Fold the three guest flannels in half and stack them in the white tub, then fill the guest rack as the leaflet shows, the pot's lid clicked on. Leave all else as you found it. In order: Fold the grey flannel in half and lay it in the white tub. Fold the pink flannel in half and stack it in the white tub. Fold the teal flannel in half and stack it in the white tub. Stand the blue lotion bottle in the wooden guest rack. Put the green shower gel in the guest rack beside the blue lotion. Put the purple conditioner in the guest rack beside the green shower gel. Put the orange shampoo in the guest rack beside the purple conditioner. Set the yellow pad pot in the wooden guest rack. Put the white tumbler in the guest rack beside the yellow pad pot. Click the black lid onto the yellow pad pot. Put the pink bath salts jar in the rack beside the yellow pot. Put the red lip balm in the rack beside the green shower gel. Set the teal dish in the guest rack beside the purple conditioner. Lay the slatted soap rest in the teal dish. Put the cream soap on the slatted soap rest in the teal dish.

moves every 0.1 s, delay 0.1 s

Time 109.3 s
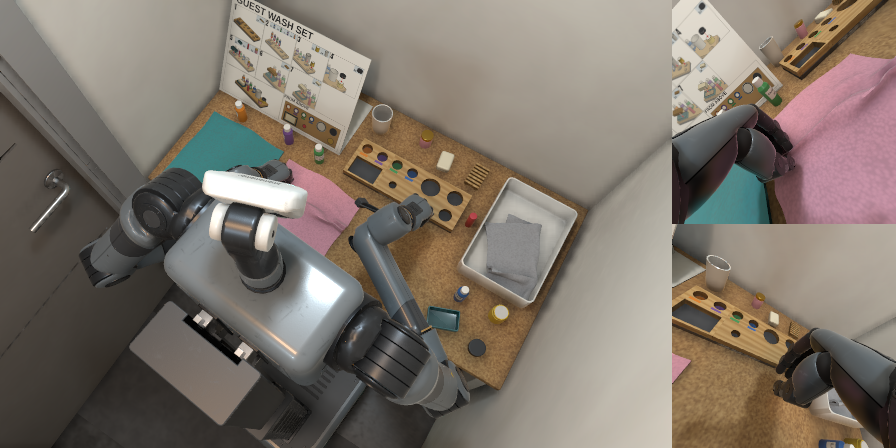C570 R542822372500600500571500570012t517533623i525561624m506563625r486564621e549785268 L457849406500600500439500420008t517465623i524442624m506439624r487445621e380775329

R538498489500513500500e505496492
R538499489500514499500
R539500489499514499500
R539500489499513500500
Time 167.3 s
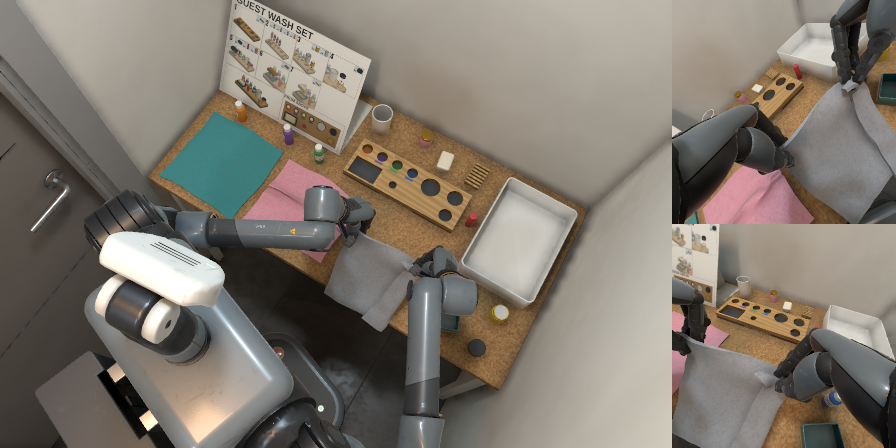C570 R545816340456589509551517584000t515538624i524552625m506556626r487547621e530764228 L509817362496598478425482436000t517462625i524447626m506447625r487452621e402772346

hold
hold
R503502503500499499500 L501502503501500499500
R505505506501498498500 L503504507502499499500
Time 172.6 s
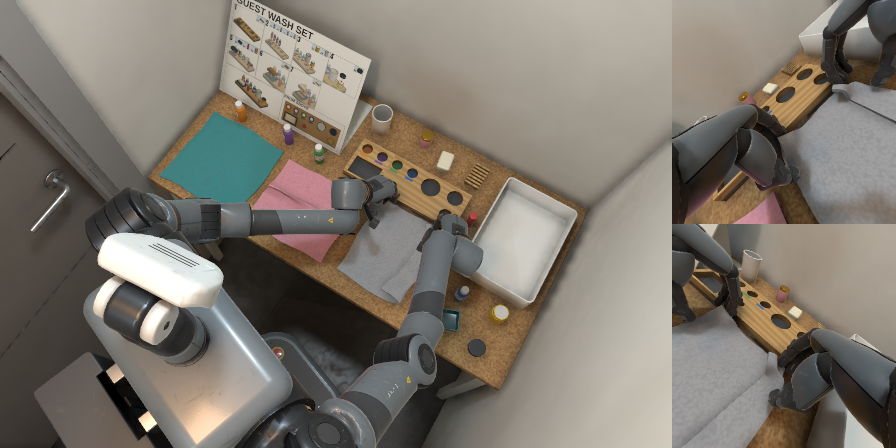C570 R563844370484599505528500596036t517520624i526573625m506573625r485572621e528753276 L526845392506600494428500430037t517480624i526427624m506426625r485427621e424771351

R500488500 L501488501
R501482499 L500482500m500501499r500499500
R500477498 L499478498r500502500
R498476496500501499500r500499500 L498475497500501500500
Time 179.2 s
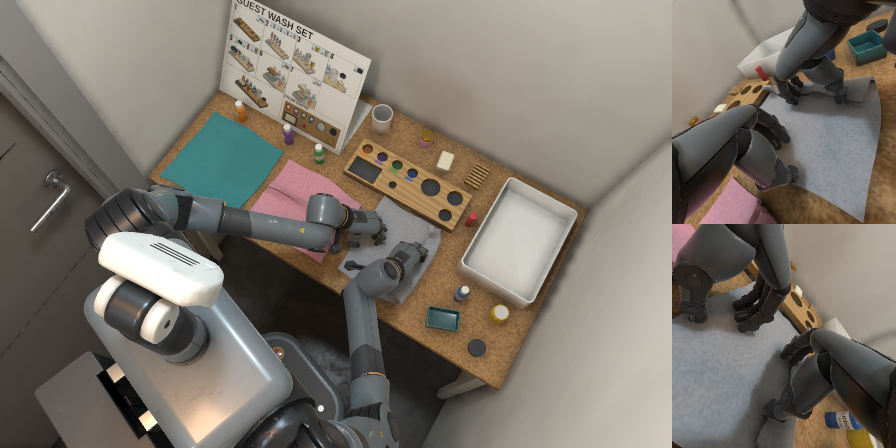C570 R541848350520598492552496585070t518504624i528590625m506590625r484590621e514772247 L516849368505599487404501471035t517479623i526427624m506427625r485427621e409769356

R510501494
R510501494 L499502499t500500501
R510500494
R510500494 L499503499t500501501r500499500
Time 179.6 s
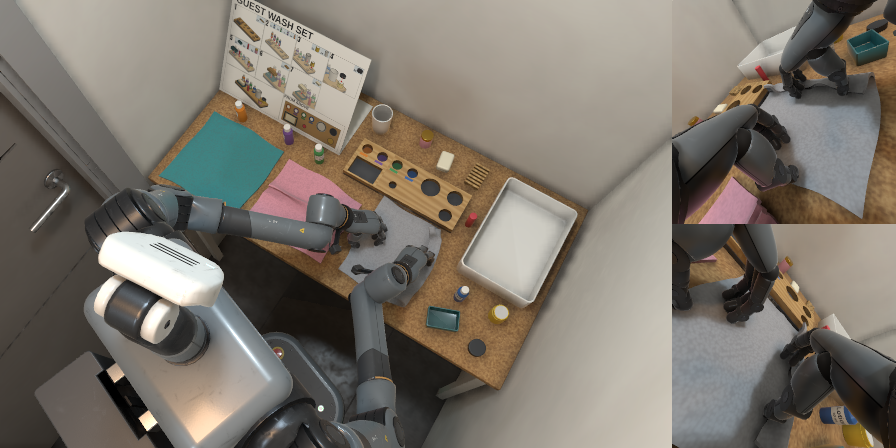C570 R545849347520598492552496585070t517503624i528590625m506590625r484590621e515772246 L516849368505599487404501471035t517478623i526427624m506427624r485427621e409769356

R511501494
R510501494t500500499
R510500494 Lt500502500
R510500494 Lr500499501
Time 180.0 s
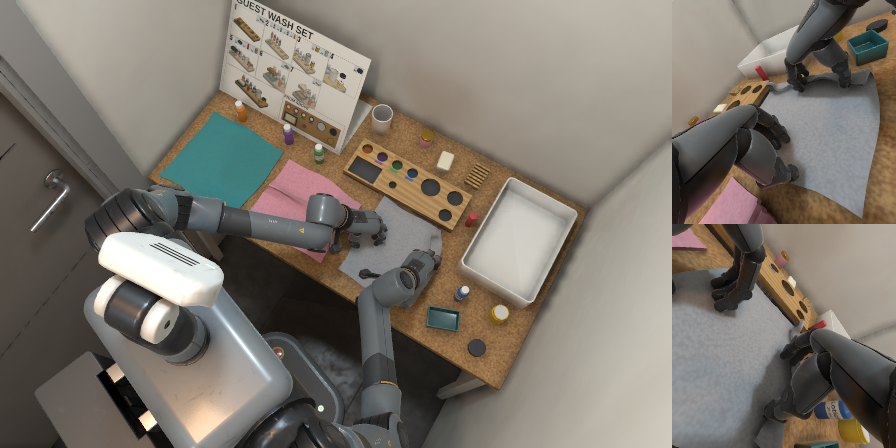C570 R550849344520598492552496585070t517504623i528590625m506590625r484590621e518771243 L516849368505599487404501471034t517478624i526427624m506427624r485427621e409769356

R510501494
R510501494 Lt500503500m500499501
R510500494t499500501
R510500495
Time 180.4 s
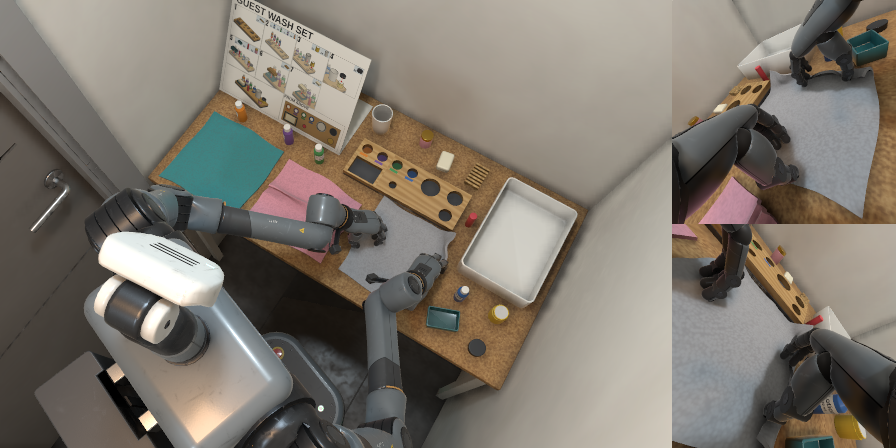C570 R554849342520598492552496585070t517503623i528590625m506590625r484590621e519771241 L516849368505599487404501471035t517479624i526427624m506427624r485427621e409769356

R508501496
R506501497
R504501497
Rt500499500
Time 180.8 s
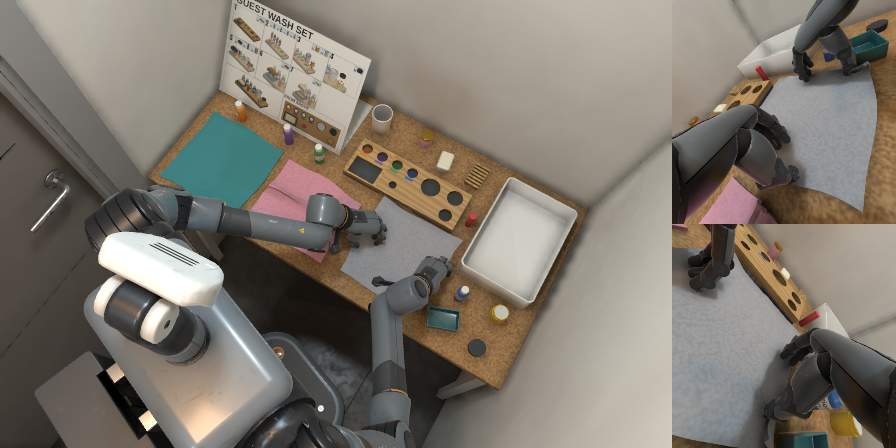C570 R556848341520598493552496585069t517504624i528590625m506590625r484590621e520770241 L516849368505599487404501471036t517479624i526427624m506427625r485427621e408769356

R501501499
Lr500498500
Lt499502499
Rt500501500i500497500m500497500r500498500
R502500498t500503500i499495500m500495500r500496500
R504499497i499495500 Lt500502500
R505497496t499503500i500495500m500495500r500496500 Lt501498500i500501500m500501500r500504500
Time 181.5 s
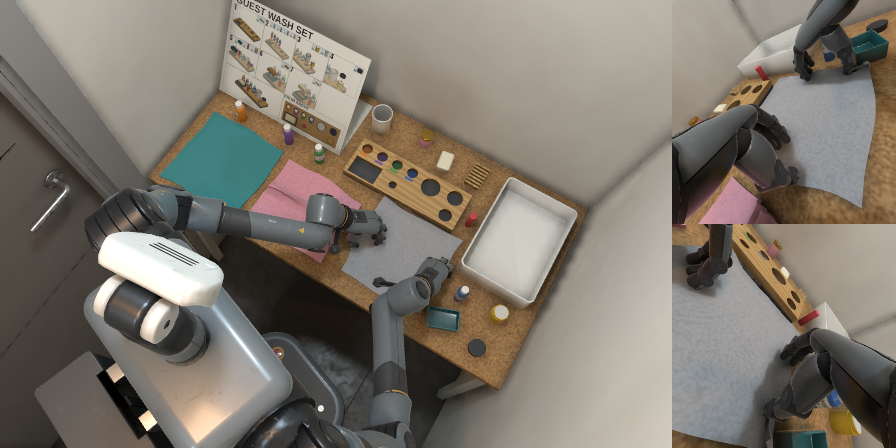C570 R557848340520598492552496585064t518506624i527586625m506587625r484587621e520770240 L516849368505599487404501471037t516480623i526427624m506427625r485427621e408769356

R505495497t499503500m500496500r500496500 Lt501492500i500504500m500502500r500505500
R503492499t499503500 Lt501487498i500506499m500504499
R502488501t500504500i500497500r500496500 L499503499i500506499r500505500
R501487502500499501500t501517498i499489499m500495499r501493500 Lt500495500m500504500r500505500
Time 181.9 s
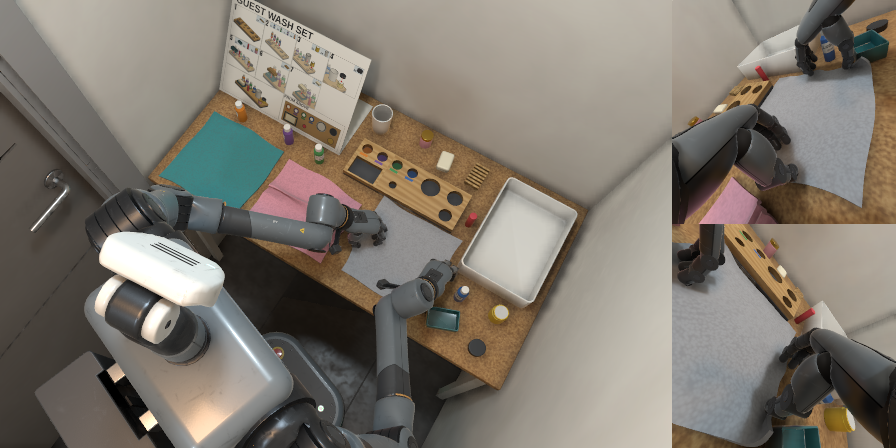C570 R559846339520598492552496585057t517510624i527583625m506583625r484583621e522769238 L517849368505599487404501471025t517472622i525432624m506428624r485430621e409769356

R500487503500499502500t500500499i500500501m500500499r500500499 Lt500501501i500500501m500503500r500505500
R499488507501499503500t500497500i500503500m500501500 Lt500504501r500505500
R499490509502498505500r500504500e510495502 L497504499t500503501m500503500r500505499
R499491509502498506500 Lt500503501r500505499
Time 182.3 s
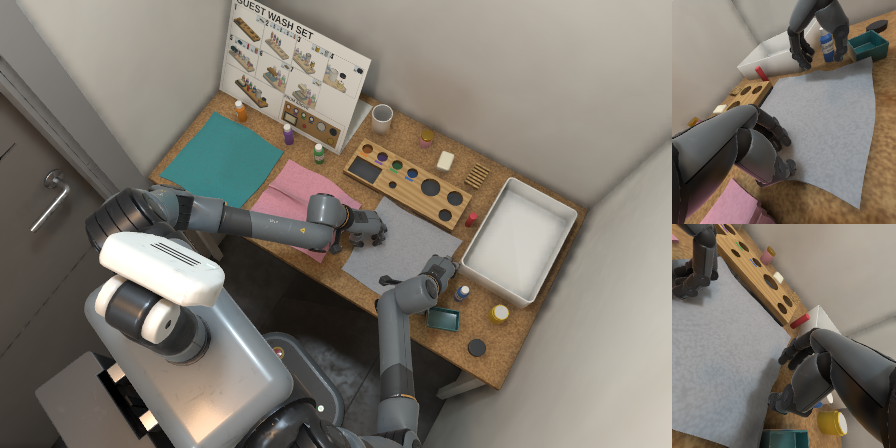C570 R559841340517598493551497586050t517514623i527580625m506582624r484581621e523768237 L517849368505599487404501471022t517470622i525433624m506430624r486432622e409769356

R499490508502498506500 Lr500502499
R498490508502498507500
R498491508502497507500
R498491509502498505500 Lt500502500r500501500
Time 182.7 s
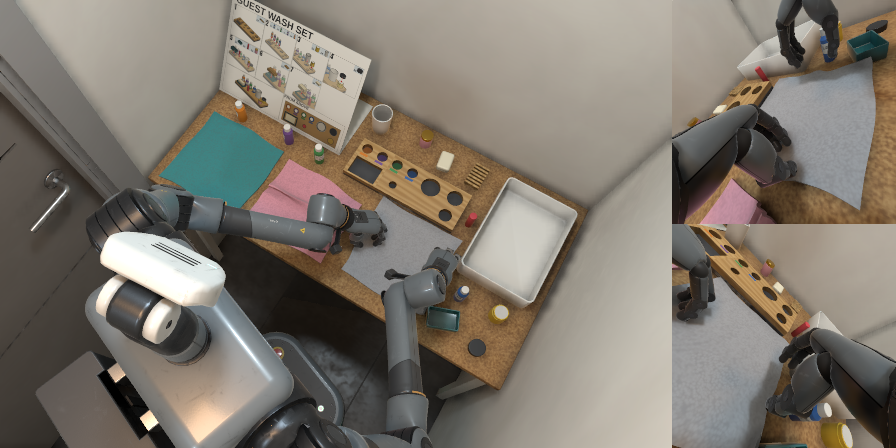C570 R558837344508600497549499587055t517511624i527582625m506583625r484583621e528766238 L517849368505599487404501471024t517472623i525433625m506431624r486433621e409769356

R499492507502499504500
R499494505502499504500 Lr500501500
R500496502 L497504499
hold
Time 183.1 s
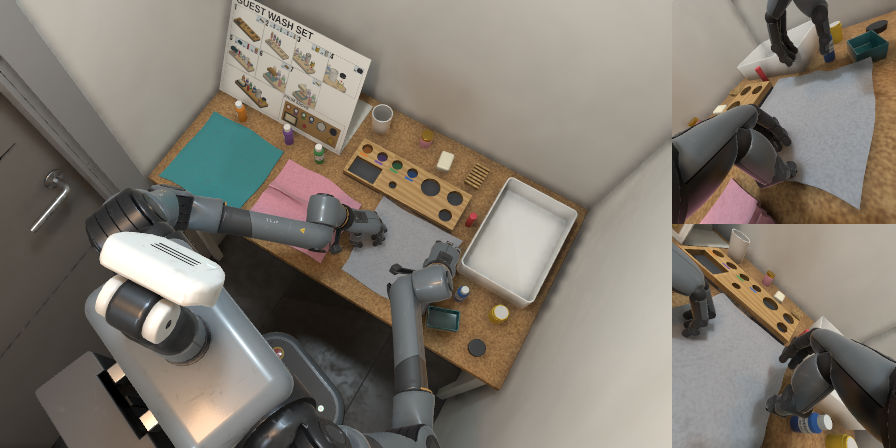C570 R557834347500600500546500589055t517511624i527582625m506583625r484583621e530765239 L517849368505599487404501471024t517473623i525433625m506431624r486433621e409769356

R500500500
hold
hold
R500503501500498500500 L498501499t500502501
R501506502500497500500 L498498499500498501500t500505501i500496500m500498500r500497500
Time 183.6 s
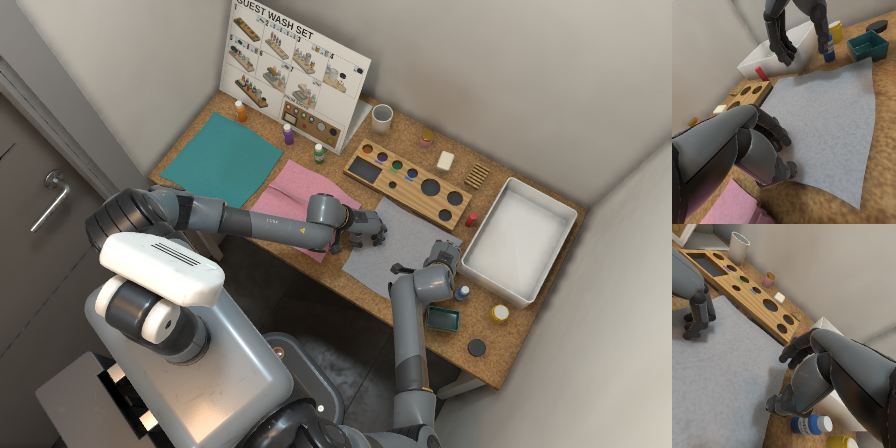C570 R557834347500600500545500589055t517511624i527582625m506583625r484583621e530764240 L517849368505599487404501471025t517473623i525433625m506431624r486433621e409769356

R502508503500497500500 L500495500500496501500t500511501i501490501m500491501r499490500
R502509503500497500500 L502492501501494501500t500514500i501486500m500487500r499486500
R501509503500497500500 L504492502502491502500i501489500m500489500
R501508503500497500500 L504494503503488502500r499493500
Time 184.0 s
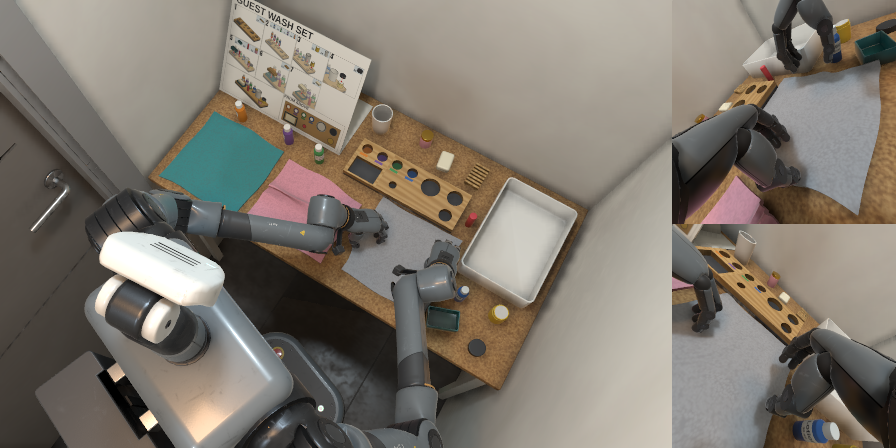C570 R558838349500600500541500591055t517511624i527582625m506583625r484583621e531764242 L517846368504599489407499462050t517486624i527420625m506420625r484420621e408771352

R501507501500498500500 L505496504504485502500
R501506501500498500500 L505499503504484502500
R500505501 L507499503504485502500
R500505502500499500500 L506500503504485502500
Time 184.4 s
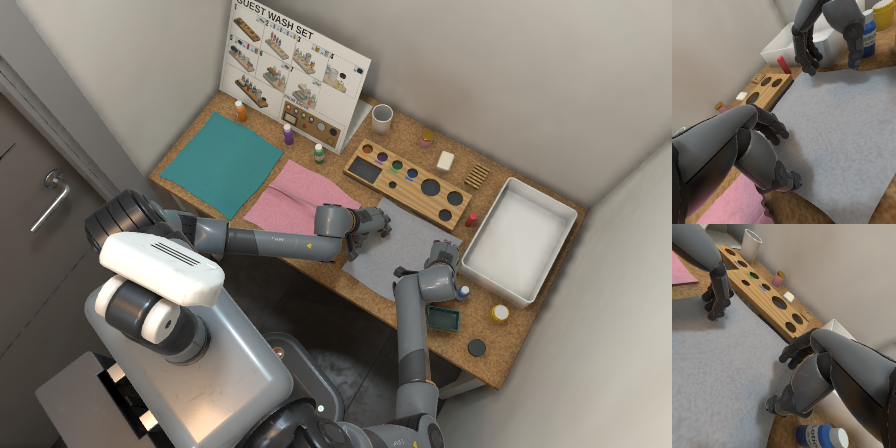C570 R558840349500600500538500592055t517511624i527582625m506583625r484583621e531764243 L519845370503600494417499445054t517489623i527418625m506418625r484417621e411774345

R501508502500499500500 L505502503504485502500
R501509501501498500500 L505505502503486502500e514502492
R500511500 L504507502502489501500e512499500
R500512500 L502509502502491501500e510499501
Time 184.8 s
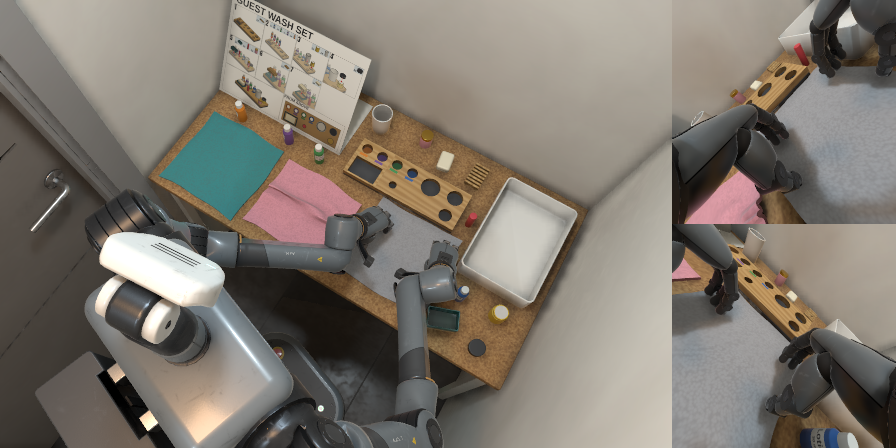C570 R559844350500600500536500593055t517511624i527582625m506583625r484583621e530764246 L521847371501600499432500427054t517489623i527418625m506418625r484417621e418776338

R499509501 L501508500501494500500e507499501
R499506500 L500506500501496500500e504499503
R500503500
hold
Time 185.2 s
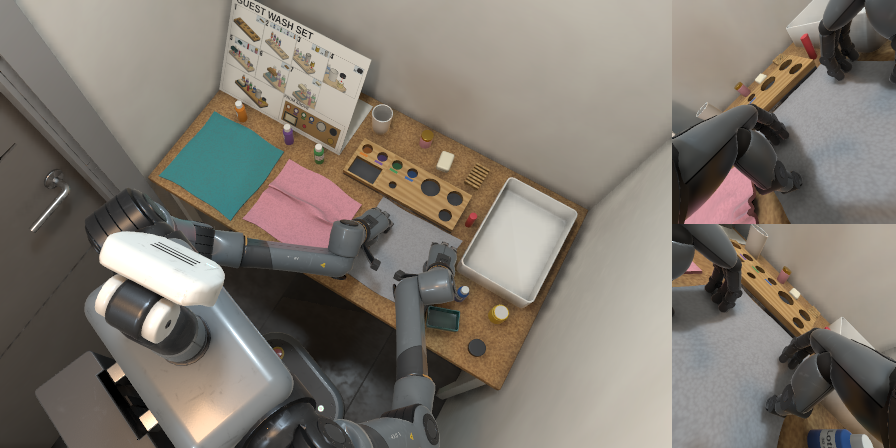C570 R558847350500600500536499593055t517511624i527582625m506583625r484583621e529764247 L522849371500600501437501423054t517489623i527418625m506418625r484417621e420775339

hold
Lt500501500
hold
R500501500 Li500499500
R500502500 L499502501
R500503500 L499503501
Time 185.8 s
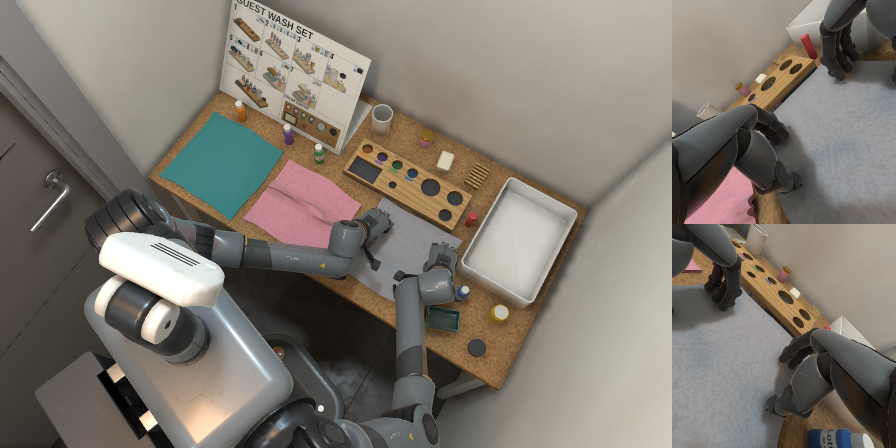C570 R559848350500600500536499593055t517511624i527582625m506583625r484583621e529765248 L522849371501600501437501423054t517489623i527418625m506418625r484417621e421775339

hold
R500502500
R500503500
R500503500
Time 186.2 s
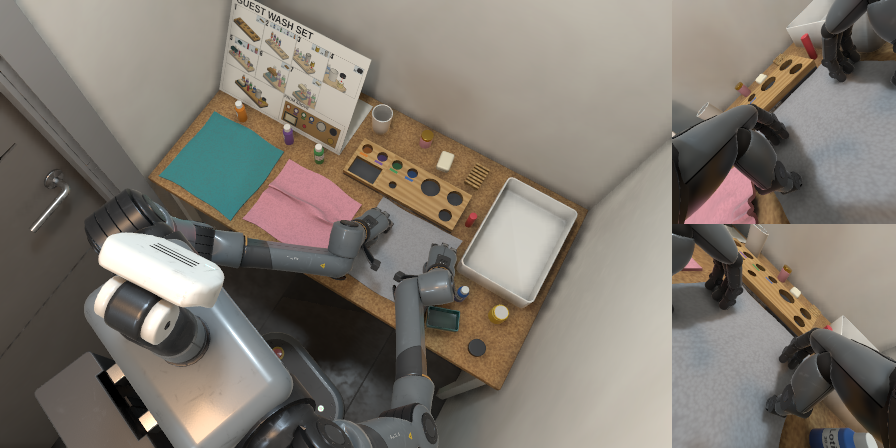C570 R559848350500600501536499593055t517511624i527582625m506583625r484583621e529765248 L522849371501600501437501423054t517489623i527418625m506418625r484417621e421775339

R500502501 L499502500m500499500
Li500498500
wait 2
R500502500t500507500i499494500m500495500r501494500 Lt500494500i500505500m500505500r500506500
Rt500512500i499489500m500489500r501489500 Lt500489500i499511500m500511500r501511500
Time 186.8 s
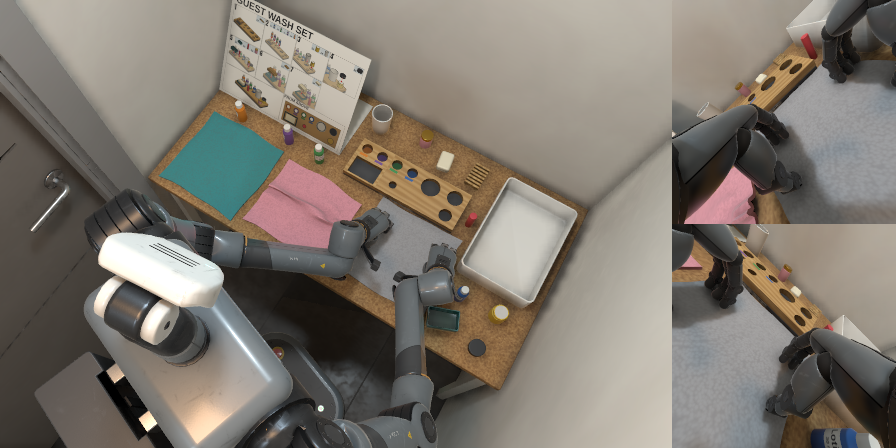C570 R559849350500600501536499593055t517511624i527582624m506582624r484583621e528765248 L522849371501600501437501423055t517489623i527418625m506417624r484417621e421775339

Rt500513500i499488500m500488500r501488500 Lt500488500i499512500m500512500r501512500
Rt500512500i499488500m500488500r501488500 L499503501t500489500i499512500m500512500r501512499
Rt500511500i500495500m500494500r501494500 Lt500490500m500510500r501506499
R500503500t500505500i499495500m500494500r500495500 Lt500495500i499507500m500506500r500505500
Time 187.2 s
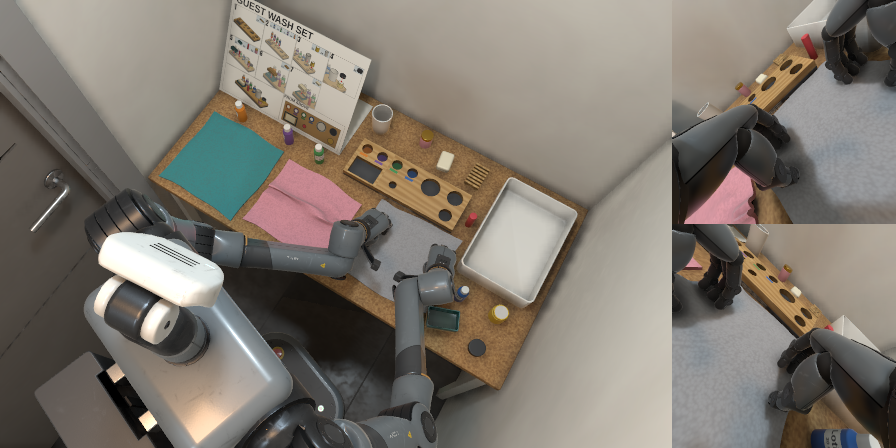C570 R558849350500600501536499593036t516519624i526571625m506572625r485570621e528765248 L522849372501600501437501423036t517480624i526426625m506427625r485430621e421775339

Rt501502499i500498499m500498499r500497500 Lt500496499i499507499m500506499
Rt502516496i499490498m500494498r500495500 Lt501494499m500504499r500504500
R500502499t503529491i499484496m500491497r500495500 Lt502481495i499513497m500507498r500504500
Rt504537486i498480493m500488496 Lt503470490i499518494m500510496
